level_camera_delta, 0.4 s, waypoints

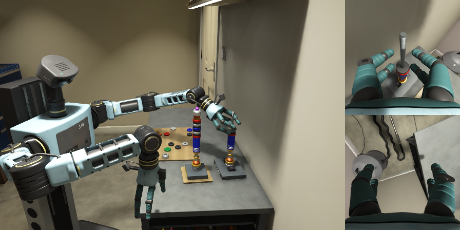R -81 550 658, 0 100 0, 31 0 95, 112, tips 19 -66 131, 19 66 131, -19 66 131, -19 -66 131. L 249 441 979, 68 50 -53, -62 1 -79, 35, tips 19 26 131, 19 -25 131, -19 -26 131, -19 26 131. Base. Camera 658, -1 36 93, 100 2 0

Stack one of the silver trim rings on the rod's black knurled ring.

R500500500 L493501505501500500507t500503500i500496500m500497500r500503500 B500500500
